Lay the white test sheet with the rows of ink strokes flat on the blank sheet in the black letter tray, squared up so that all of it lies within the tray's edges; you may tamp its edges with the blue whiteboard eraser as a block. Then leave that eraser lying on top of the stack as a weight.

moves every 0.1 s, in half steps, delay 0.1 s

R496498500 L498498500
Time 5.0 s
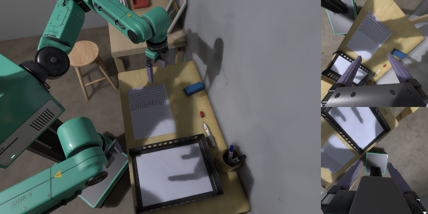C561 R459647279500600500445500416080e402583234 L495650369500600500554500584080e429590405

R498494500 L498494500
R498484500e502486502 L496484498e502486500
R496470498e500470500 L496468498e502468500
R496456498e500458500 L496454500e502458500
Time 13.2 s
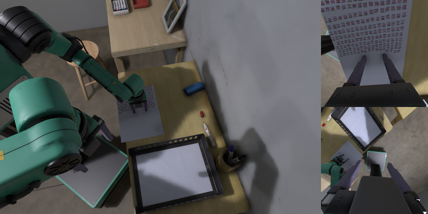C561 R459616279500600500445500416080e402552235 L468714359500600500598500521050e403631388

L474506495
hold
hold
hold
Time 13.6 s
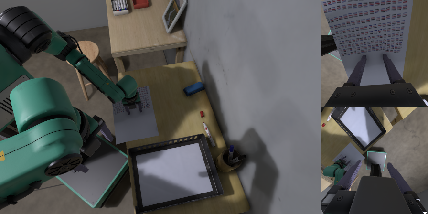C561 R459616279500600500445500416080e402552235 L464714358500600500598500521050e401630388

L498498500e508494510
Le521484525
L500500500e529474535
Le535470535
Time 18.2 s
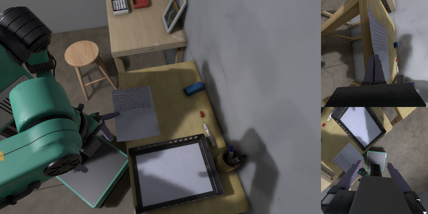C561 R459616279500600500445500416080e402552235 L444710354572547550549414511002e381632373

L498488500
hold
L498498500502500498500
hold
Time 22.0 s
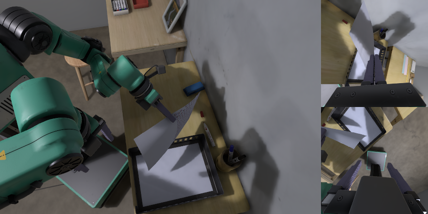C561 R459616279500600500445500416080e402552235 L509646311558575468543438434002e431632382

L500498416492538492500e523500481
L500498416492538494500e529498479
L502500414492538494500e535498475
L506508412494528496500e535504461
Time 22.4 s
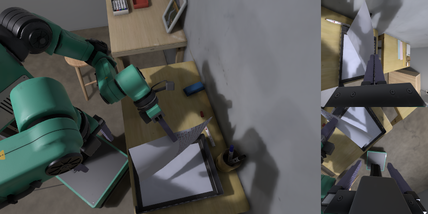C561 R459616279500600500445500416080e402552235 L510646294549570449521433428002e437632378

L508516414496516496500
L506516428498508498500
L505514448
L501506474
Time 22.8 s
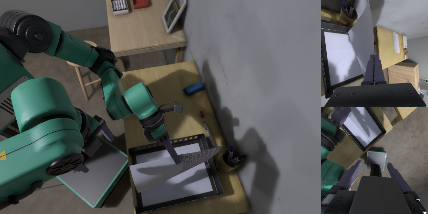C561 R459616279500600500445500416080e402552235 L512649279546569444515432428002e443633368

L498500492
hold
hold
hold
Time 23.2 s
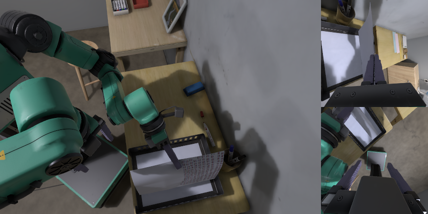C561 R459616279500600500445500416080e402552235 L512650278546569444515432428002e443633367

hold
hold
hold
hold
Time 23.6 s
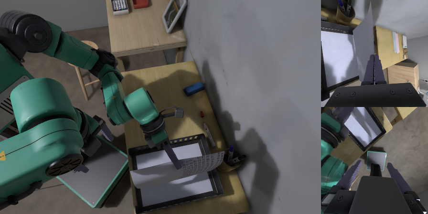C561 R459616279500600500445500416080e402552235 L512650278546569444515432428002e443633367

hold
hold
hold
hold
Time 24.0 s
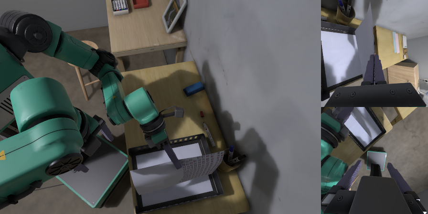C561 R459616279500600500445500416080e402552235 L512650278546569444515432428002e443633367

hold
hold
hold
hold
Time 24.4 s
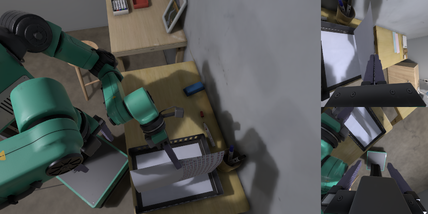C561 R459616279500600500445500416080e402552235 L512650278546569444515432428002e443633367

hold
L500514486
L501532470
L505546456
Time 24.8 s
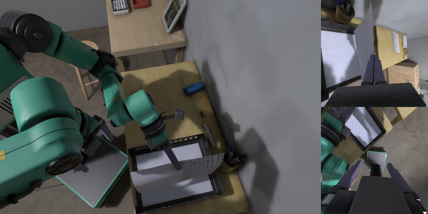C561 R459616279500600500445500416080e402552235 L513653275546569444515432428002e443634365

L507554450
L507558450
L503558464
L494546508502500498500
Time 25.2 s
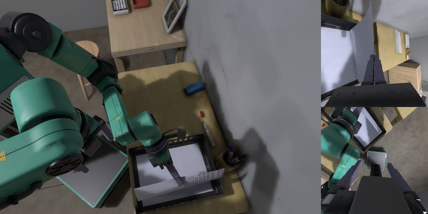C561 R459616279500600500445500416080e402552235 L515666265546569444515432428002e443636357

L485534552504500500500e477506537
L482528573506500502500
L482534573506500502500
L484544566508500502500
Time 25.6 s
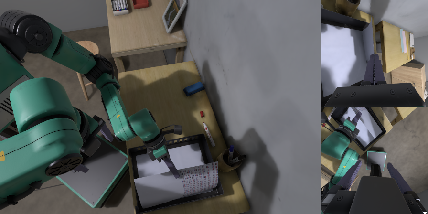C561 R459616280500600500445500416080e402552235 L512673278546571447515435426002e438636367

L486554558510500502500
L489560550512500502500
L489564546512500502500
L487566544512500502500
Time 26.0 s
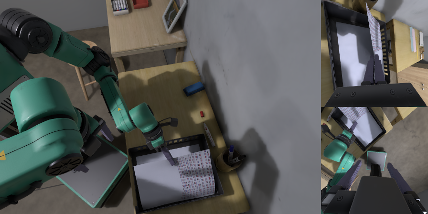C561 R459616279500600500445500416080e402552235 L510686289544576453516441421002e434635373

L487566544512500502500
L489560538514500502500e490506498
L491556534514500502500e492506492
L491548526514500502500e498506490
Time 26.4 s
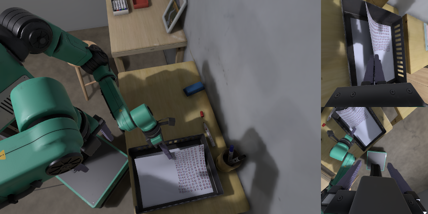C561 R459616279500600500445500416080e402552235 L508699298543581460517449416002e432636374

L493538522512500502500e500504492
L496520514508500502500
hold
hold
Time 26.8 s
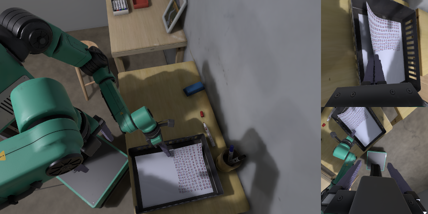C561 R459616279500600500445500416080e402552235 L507705301542583464518454413002e432636373

hold
hold
hold
L498496498
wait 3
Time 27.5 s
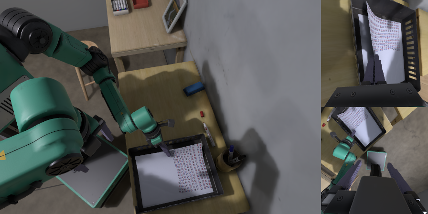C561 R459616279500600500445500416080e402552235 L507704301542583464518454413002e432636373

L496498500500500500511
hold
hold
hold
L498490502
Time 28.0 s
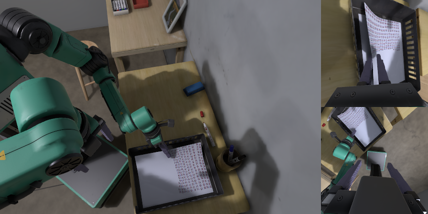C561 R459616279500600500445500416080e402552235 L507705301542583464518454413013e432636374

L496474510
L495462518
L493454522
L493446520500500500505
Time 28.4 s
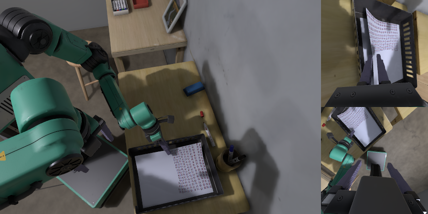C561 R459616279500600500445500416080e402552235 L506698304542583464518454413013e432633379

L495438518
L494442512500500500507
L496452508e504488514
L496468504
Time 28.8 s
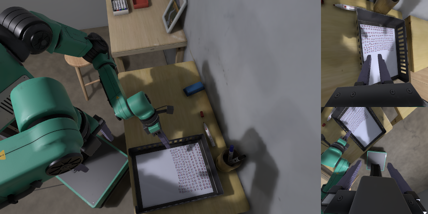C561 R459616279500600500445500416080e402552235 L506686307542583464518454413020e433629385

hold
L498496500
hold
hold
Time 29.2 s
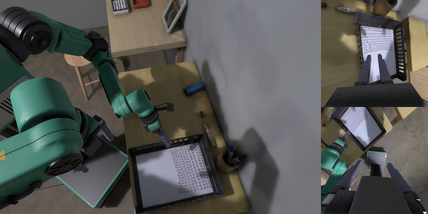C561 R459616279500600500445500416080e402552235 L506684307542583464518454413020e433629385

L505498518504498498505
L513498540510496498516
L524498567514492498500
L530498585518490497525
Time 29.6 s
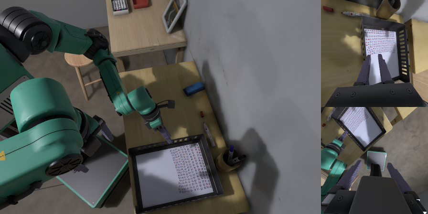C561 R459616279500600500445500416080e402552235 L509684315544585471520459411036e433626388

L535498597520488495500e503476524
L537498601522488495511e501478520
L537498603522486495500e503478520
L537498603522486495511e505478518
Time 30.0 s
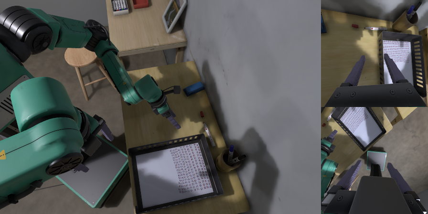C561 R459616279500600500445500416080e402552235 L517684336548587487527472408058e434621393

L537500603522488495500e504482514
L537504603522488495500
L537510601520488495500
L537514601518488495500
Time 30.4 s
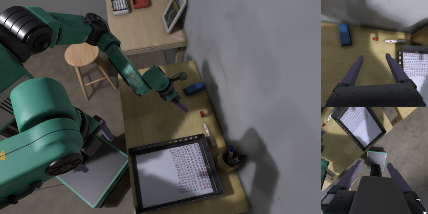C561 R459616279500600500445500416080e402552235 L525686358551586505534484407069e435617396

L535518599518490495500
L535520597518490495500
L533522593518490495500
L530520585516490496500
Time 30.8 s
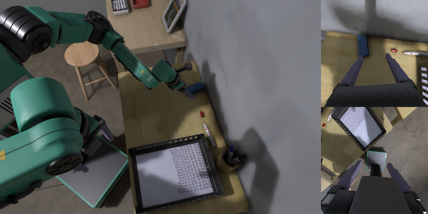C561 R459616279500600500445500416080e402552234 L533691379553583519541495409069e437616395

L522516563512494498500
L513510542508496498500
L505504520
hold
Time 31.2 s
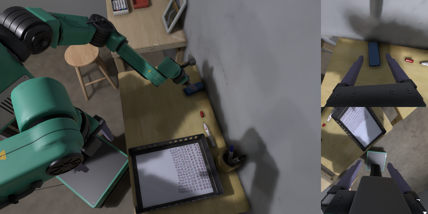C561 R459616279500600500445500416080e402552234 L537694390553581526544500410069e439617393

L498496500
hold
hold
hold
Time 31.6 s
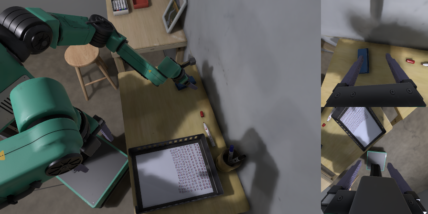C561 R459616279500600500445500416080e402552234 L537694390553581526544500410069e439617393

L498508508
L501520518
L503532524
L505538526500502500497
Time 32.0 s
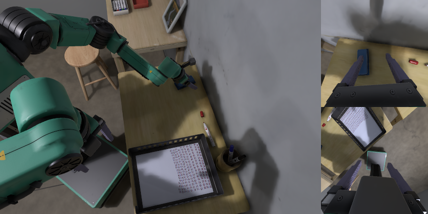C561 R459616279500600500445500416080e402552234 L538698393553581526544500410069e440619391

L505542520
L504540512
L502534506
L500526502
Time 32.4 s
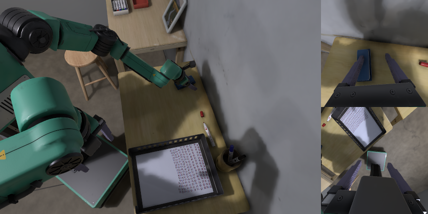C561 R459616279500600500445500416080e402552234 L540705396553580526543500410066e443623385

L498528500498500500460
L498528500496498502460
L498528498494500502464
hold
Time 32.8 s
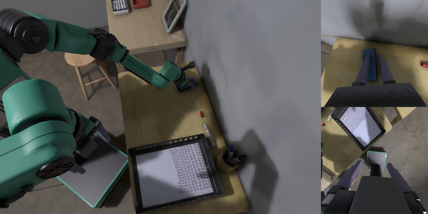C561 R458616279500600500445501416080e403552235 L540705396554579528544502410026e443624383

L498528498494500504500
hold
hold
L506508504500500502509
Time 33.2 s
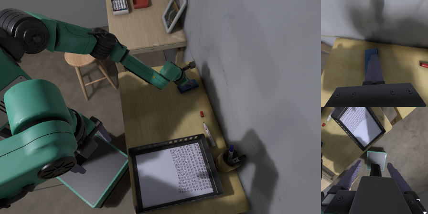C561 R458616278500600500445501416080e402552235 L540705396554579527544501410000e443624383

R506502506
L504506504498500500500
L496508500
hold
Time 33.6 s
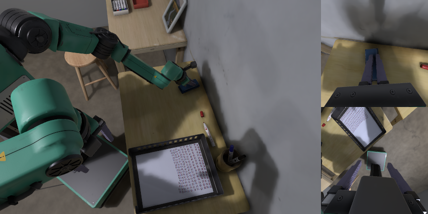C561 R459617279500600500445500416080e403553235 L541705396554579527544501410008e443624384

L494506500
L496504500
L496502500
L496500500
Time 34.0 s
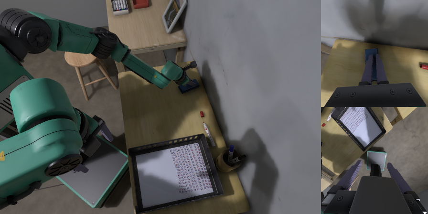C561 R459617279500600500445500416080e402552235 L541705396554579527544501410008e443624384

L496498500
L496494500
L496486502
L492480500500500500532
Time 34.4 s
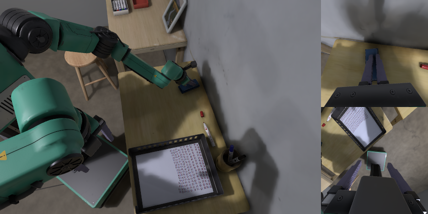C561 R459617279500600500445500416080e402552234 L541704397554580527544501410008e443623385

L482480501498500502500
L476484501498500502540
L474490501498500502540
L476496501498500502528
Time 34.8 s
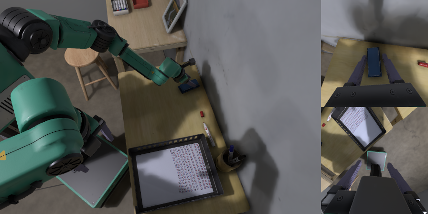C561 R459616279500600500445500416080e402552234 L538701397553581526544501410072e440620390

hold
hold
hold
hold
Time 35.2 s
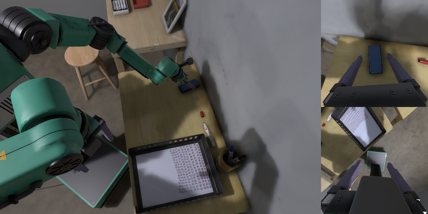C561 R459617279500600500445500416080e402552234 L536701397552581526544500410076e439619392

L496512500500502500500
L496528500
L496534502
L498530502
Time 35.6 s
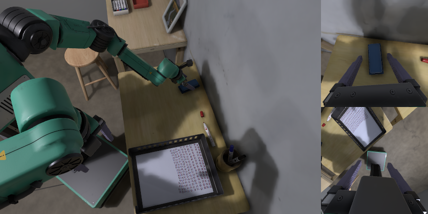C561 R459617279500600500445500416080e402552234 L536706397552581525543501410076e440622388

L498518500
hold
hold
L496496500500500500490
hold
